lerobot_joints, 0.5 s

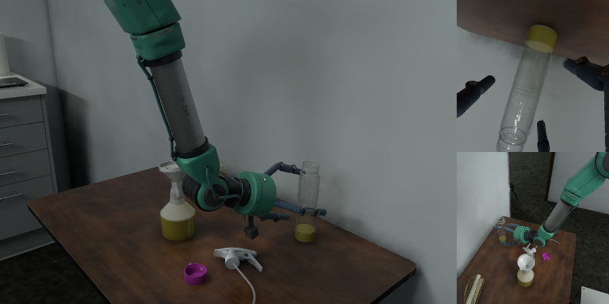R joints 9 38 44 82 1 -54 -60, 936 -149 841, 93 -17 -33, -19 54 -82, 128. Torso joints 148. Camera 173 -747 1308, 61 72 -34, 77 -64 1
{"j1.pos": 9.0, "j2.pos": 37.7, "j3.pos": 43.6, "j4.pos": 81.9, "j5.pos": 1.3, "j6.pos": -54.3, "j7.pos": -60.3, "grip.pos": 100, "t1.pos": 148.4}

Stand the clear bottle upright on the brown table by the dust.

{"j1.pos": 8.8, "j2.pos": 29.8, "j3.pos": 47.1, "j4.pos": 90.6, "j5.pos": 1.4, "j6.pos": -58.6, "j7.pos": -60.3, "grip.pos": 100, "t1.pos": 148.4}
